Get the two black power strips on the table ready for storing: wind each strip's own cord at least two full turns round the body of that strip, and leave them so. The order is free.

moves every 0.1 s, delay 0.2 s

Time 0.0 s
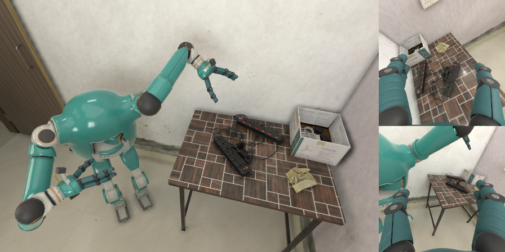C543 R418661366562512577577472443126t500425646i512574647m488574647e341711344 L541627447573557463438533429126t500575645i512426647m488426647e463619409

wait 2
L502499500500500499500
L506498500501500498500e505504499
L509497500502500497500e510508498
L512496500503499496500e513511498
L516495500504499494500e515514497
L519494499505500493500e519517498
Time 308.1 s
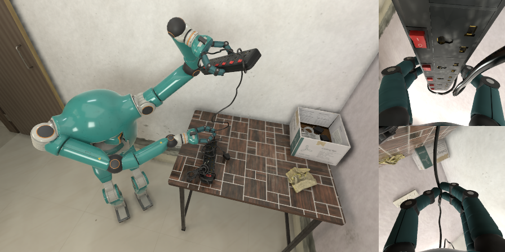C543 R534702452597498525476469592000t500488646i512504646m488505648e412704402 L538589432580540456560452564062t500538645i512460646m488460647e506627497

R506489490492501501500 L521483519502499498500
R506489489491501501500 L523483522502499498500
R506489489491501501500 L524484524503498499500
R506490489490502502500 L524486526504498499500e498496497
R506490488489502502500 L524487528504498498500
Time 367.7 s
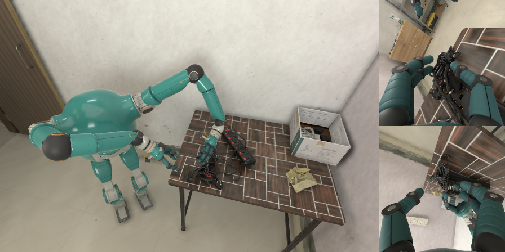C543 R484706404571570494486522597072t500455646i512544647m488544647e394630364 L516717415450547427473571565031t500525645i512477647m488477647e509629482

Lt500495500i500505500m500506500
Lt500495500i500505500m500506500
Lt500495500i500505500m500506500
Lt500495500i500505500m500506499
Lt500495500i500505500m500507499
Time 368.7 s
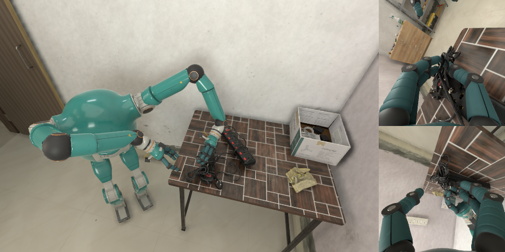C543 R484706404571570494486522597072t500455646i512544647m488544647e394630364 L516717415450547427473571565006t500512646i512491647m488488648e509629482

Li500508499m500503499
Lt500493497i500505497m500507497
Lt500485495i500508496m500511495
Lt500479491i500512493m500515493
Lt500479491i500514493m500516493
hold
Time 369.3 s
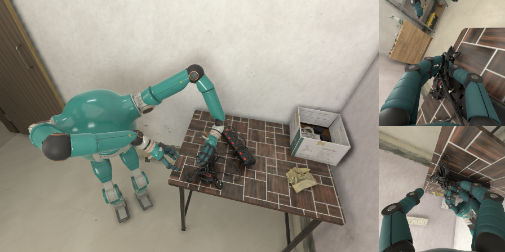C543 R484706404571570494486522597072t500455646i512544647m488544647e394630364 L516717415450547427473571565003t500512646i512493648m488490648e509629482

hold
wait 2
L500492500499500501500
L501482500
L502476500498500501500
L503474500497500502500
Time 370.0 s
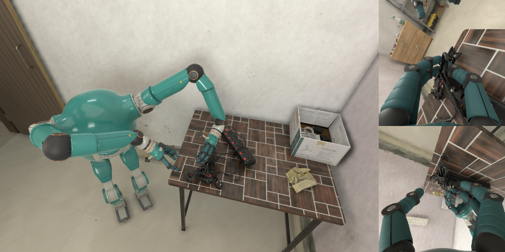C543 R484707404571570494486522597072t500455646i512544647m488544647e394630364 L516715415450546427472571564001t500511646i512493648m488492647e508628482

L509476501497497504500
L515480502498493506500e497498511
L519486504499489507500
L520490506501487507500
L521493507502486506500
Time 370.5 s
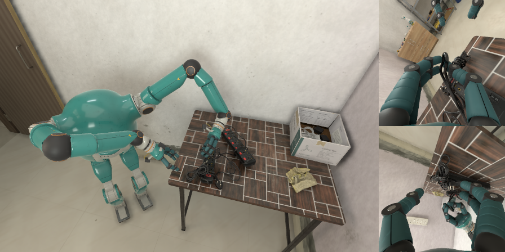C543 R484707404571570494486521597072t500455646i512544647m488544647e394630364 L521702416452540422463571559001t500511646i512493648m488492647e505623484

L522495507503486506500e497496506
R500500500 L521496508503485506500e497497509
L520497508503485506500e496496506
L518499509504485506500
L518499510504484506500
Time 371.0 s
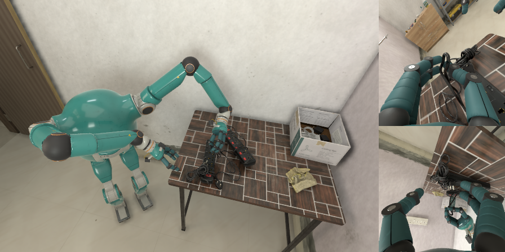C543 R484706404571570494486522597072t500455646i512544647m488544647e394629364 L533699420470539413439563549001t500511646i512493647m488492647e503621487

L517499510503484506500e495495504
L517500511502485506500e495496509
L518500512502485505500e495496506
L518500512502485505500
L519500512502484505500
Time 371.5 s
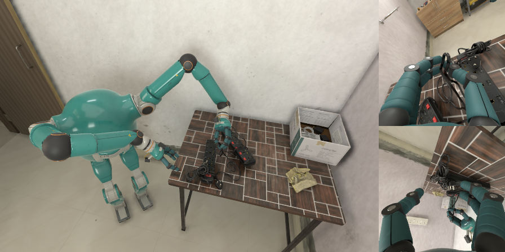C543 R484706404571570494486522597072t500455646i512544647m488544647e394630364 L544699425491542410421552532001t500511646i512493647m488492647e500618490

L520500513502484506500
L521501513502485506500
L522501513501485505500
L523501514501484504500
L523501514501484504500
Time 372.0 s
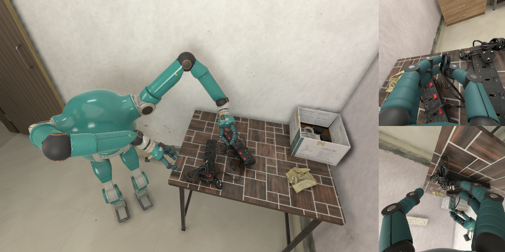C543 R484706404571570494486522597072t500455646i512544647m488544647e394630364 L555699431513545412410542508001t500510646i512493648m488493647e498616490

L522501514501485505500
L522502514501485505500
L521503512501486504500
L518503511501488503500
L516502510501489503500
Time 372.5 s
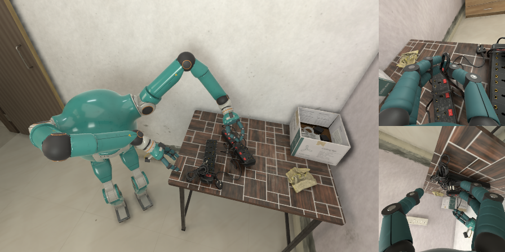C543 R484706404571570494486522597072t500455646i512544647m488544647e394630364 L568700439533549419408534482001t500510646i512492648m488493647e498616489

L514502508501490503500
L508501505
L502501502
hold
L500500500
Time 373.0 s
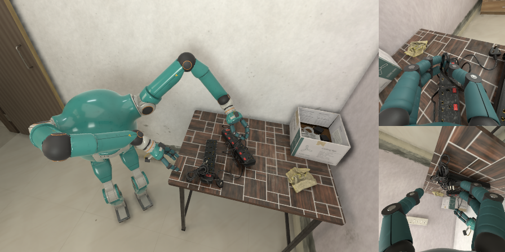C543 R484706404571570494486522597072t500455646i512544647m488544647e394630364 L576701443543552426410530469000t500510646i512492648m488493647e499616489

hold
L502500502500498501500
L507500506500494502500
L512501509500491504500
L514502511500489505500
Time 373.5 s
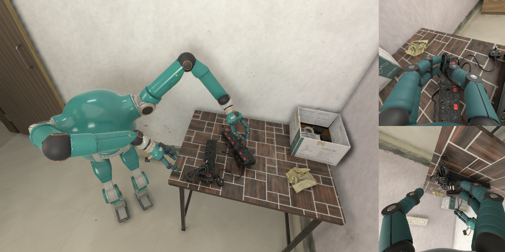C543 R484706404571570494486522597072t500455646i512544647m488544647e394630364 L576701444544552427410529466000t500510646i512492648m488493647e499616489

L516503513499488505500
L516504514499487505500
R502502500500501500500 L516506515499486505500
R505507501499501499500 L517507515499485505500t500482491
R509512503498501497500 L517509516500485506500
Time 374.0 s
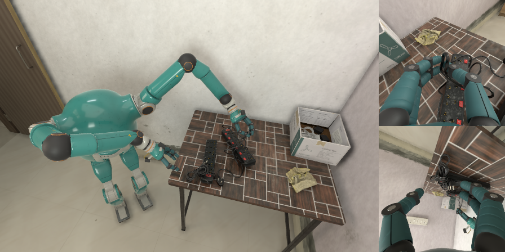C543 R484706404571570494487522597072t500455646i512544647m488544647e394630364 L585703451555556437418520447000t500510646i512492648m488493647e500617488

R511514503498501497500e513514506 L517511517500485506500
R513515502498502496500e513515506 L517511517500484506500
R515516502498502495500 L516512516500484506500
R517518502498501496500 L515514516500485507500
R517519502498501496500 L515518516500485507500
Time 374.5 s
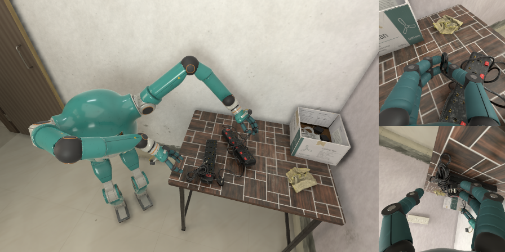C543 R490713405575566490491526596072t500455646i512544647m488544647e399636366 L595709460564562455435511424000t500510646i512492648m488494647e502620488

R518519501498501496500 L514522516500486506500
R519518500499501497500 L513526516500486506500
R518516499 L511528515500487506500
R517514498 L510528513500489506500
R515512498 L508527512500491505500
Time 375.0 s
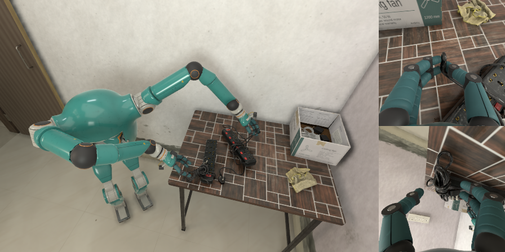C543 R500724405578561487494529596072t500455646i512544647m488544647e406649370 L602721469565570472458504410000t500510646i512492648m488494646e508628489

R513510498 L507524510500492504500
R512509498 L506521508500493504500
R510508497 L504518507501494503500
R507505498 L503513505500495502500
R503502500 L502506503500498501500
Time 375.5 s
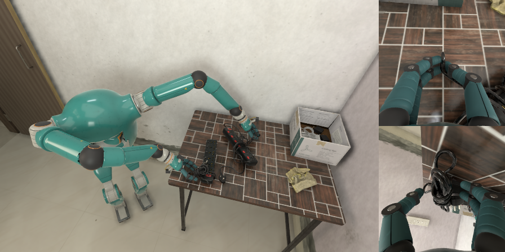C543 R508730404579560487494529596072t500455646i512544647m488544647e410656373 L606734475563576483473501404000t500510646i512491648m488494646e514639485

hold
hold
hold
hold
Rt500501500i500499500
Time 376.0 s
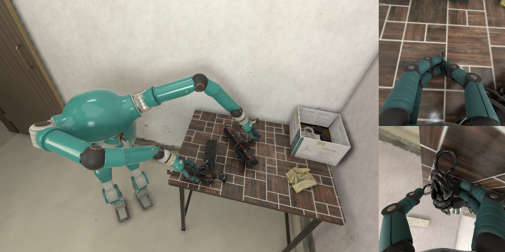C543 R509730404579560487494529596072t500455646i512544647m488544647e411657374 L607736476562577485476500403000t500510646i512491648m488494646e515641483

Rt500505500i500495500m500495500 Lt500488494i500510495m500505497
Lt500510500i500489500m500485501
Rt500505500i500495500 Lt500531501i500469500m500464501
Rt500505500i500495500m500495500 Lt500538500i500462499m500467501
Rt500505500i500495500m500495500 Lt500535498i500466498m500472500
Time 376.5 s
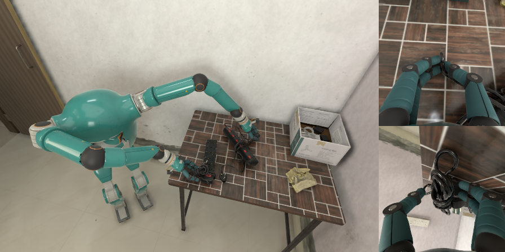C543 R509730404579560487494529596064t500459646i512540647m488540647e411657374 L607737476562577485476501403008t500513646i512488647m488489647e515641483

Rt500505500i500495500m500495500 Lt500524496i500483498m500484498
Rt500505500i500495500m500495500 Lt500512498i500494499
Rt500505500i500495500m500495500 Lt500500501m500495499
Rt500505500i500495500m500495500 Lt500494501
Rt500505500i500495500m500494500 Lt500494501
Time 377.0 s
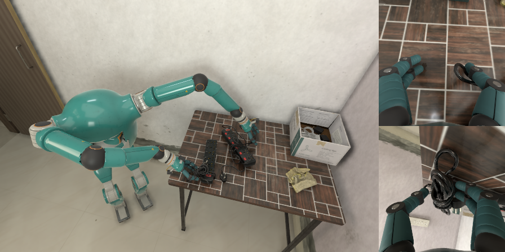C543 R509730404579560487494529596051t500466646i512534647m488534647e411657374 L607737477562577485476501403086t500555644i512452646m488454647e515641483

Rt500505500i500495500m500494500 Lt500496500
Rt500505500i500494500m500494500 Lt500497500
Rt500505500i500494500m500494500
Rt500505500i500494500m500494500
Rt500506500i500494500m500494500 Lt500499501
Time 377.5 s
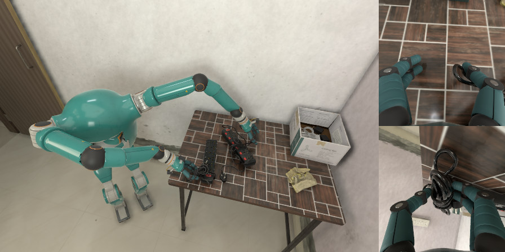C543 R509730404579560487494529596037t500473646i512527647m488526647e411657374 L607737476562577485475501403079t500549645i512452646m488453646e515641483

Ri500493499m500493499
Rt500502499i500493499m500493499
Ri500497499m500493499
Rm500493499
Rt500502499m500493499 Lt500501500
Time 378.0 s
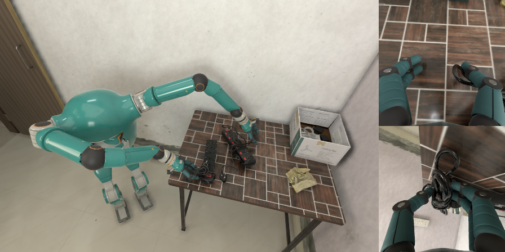C543 R509730404579560487494529596031t500474646i512524648m488521647e411657374 L607737476562577485475501403078t500548646i512452646m488453646e515641483

Rt500501499m500493499
Rm500493499
Rt500501500m500493499 Lt500500499
Rm500497499
Rt500507498i500494498m500494497
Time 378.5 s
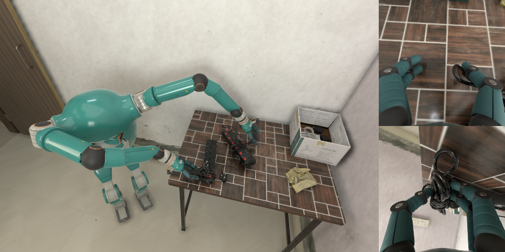C543 R509730404579560487494529596031t500473646i512524647m488518648e411657374 L607737476562577485475501403079t500549646i512452646m488453646e515641483

Rt500513496i500490497m500490496
Rt500515495i500489496m500488495
Ri500489497
Rm500489496 Lt500501500
Rt500512497
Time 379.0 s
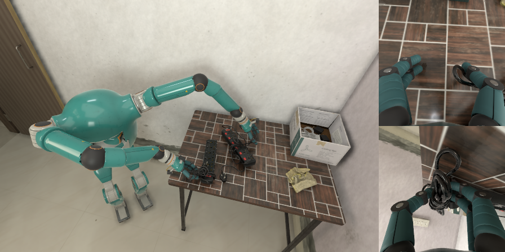C543 R509730404579560487494529596026t500475645i512522646m488516646e411657374 L607737476562577485475501403079t500548645i512452646m488453646e515641483

hold
hold
Lt500500501
hold
hold
Lt500499500
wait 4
L499496500
L499490500
L499484499i500501500
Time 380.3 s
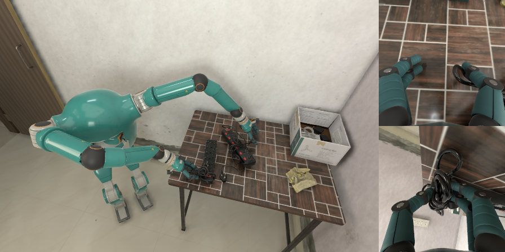C543 R509730404579560487494529596025t500476645i512521646m488515646e411657374 L607737476562577485475501403079t500549646i512452646m488453646e515641483

L498480500
L497477500
L496474500500500499500
L493472500499501498500
L490469500499502496500
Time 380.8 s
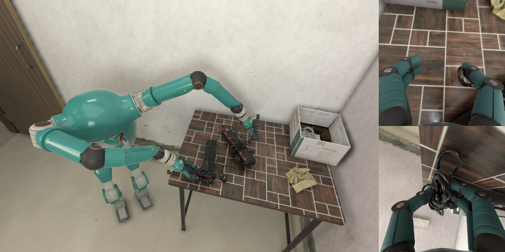C543 R509731404579560487494529596025t500476645i512521646m488515646e411657374 L606728476562577485475501403079t500549646i512452646m488453646e512635478

L487468499498502494500e482472511
L484468498498503492500e479471514
L482470498498504491500e478474516
L481471498497504491500e478477512
L481474498497504491500e479480507
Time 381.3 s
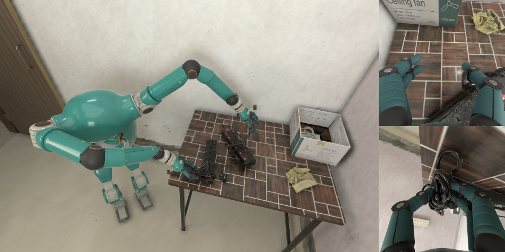C543 R509730404579560487494529596025t500476645i512521646m488515646e411657374 L600710476569570480472500404079t500549646i512452646m488453646e503620482

L482477497498504492500e481484513
L484481496498504493500e481489530
L485485497498504493500e481495544
L488490497498503495500e485501541
L494496498e493503521
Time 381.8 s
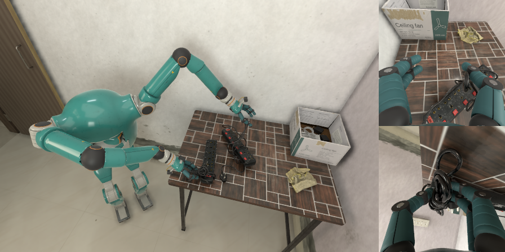C543 R509730404579560487494529596025t500476645i512521646m488515646e411657374 L590696474577557472465500406079t500549646i512452646m488453646e492610491

Lt500500499e498501506
hold
hold
R500497500500499500500 L504501500502503499500t500502500i500499500m500498500
R500495499500496500500 L509503500504505498500t500511500i500490500m500490500
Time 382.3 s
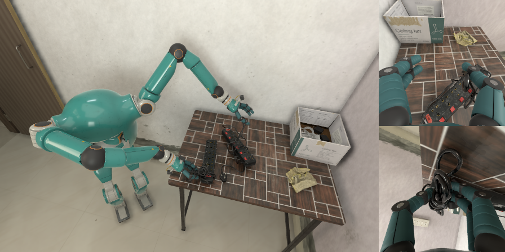C543 R509730404579560487494529596025t500476645i512521646m488515646e411657374 L587694473579553469463500407079t500549645i512452646m488453646e488610502

R500493499500494500500 L511504501505507498500t500520500i500482500m500482500
R500494500500493500500 L512506501506508498500t500532497i500480501m500480501
R500496500500491500500 L514508501507509497500t500523497
R500498499500490500500 L515511501507509497500t500510498i500489499m500489499
R500499499500489500500 L516513501507510497500t500497501i500494499m500494499
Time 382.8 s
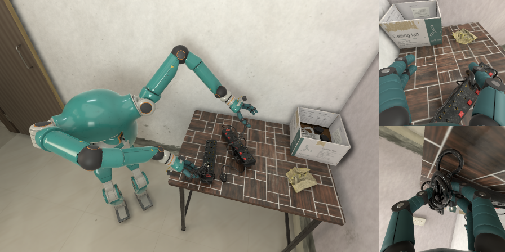C543 R509728404579561493486529595025t500476645i512521646m488515647e409655372 L591695473577553465453509412115t500569645i512437647m488437647e491615507

R500500500500488500500 L516515501507511496500t500495502
R499500501501488500500 L517518501508512496500t500496502
R499500501501488500500 L518522500509511496500
R499500500500488500500 L519526499509511496500
R499499501500488500500 L519528499508511496500
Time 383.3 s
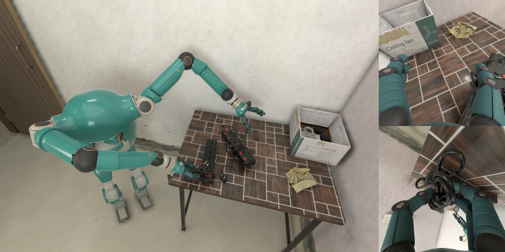C543 R509728404579561510467529590025t500476645i512521646m488515646e407653369 L600703473572553457438524425126t500576645i512426646m488426646e499626510

R499500501500487500500 L517530499506509497500
R500500501500487500500 L515531499505507498500
R499500502500488500500 L513530499505505498500
R499500502500488500500 L511528499504504498500
R499500501500488500500 L509524498503504498500
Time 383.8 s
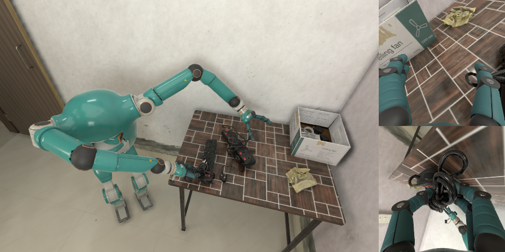C543 R509728405574561528446529579024t500476645i512521646m488514646e407650370 L610719472567556451427537442126t500575645i512426646m488426646e511641506

R499501501500488500500 L507520499502504498500
R500505501500489500500 L501511504
R500508501500491499500 L494503509
R500508501500493499500 L490497513
R499508501500495500500 L488495514501500500500
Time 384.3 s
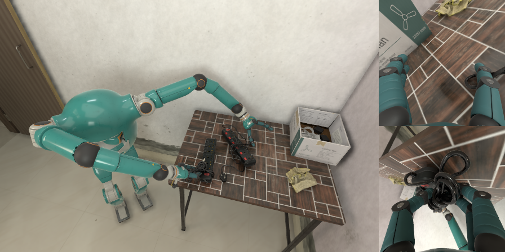C543 R508728405567561542432529567024t500476645i512522646m488514646e409650372 L614731472565556449424541449126t500575645i512426646m488426646e515653504

R500509501500497501500i500489497 L487494515
R500508501500497501500 L487492515
Rm500491497 L488491515
R500505502 L489490513
L490488511
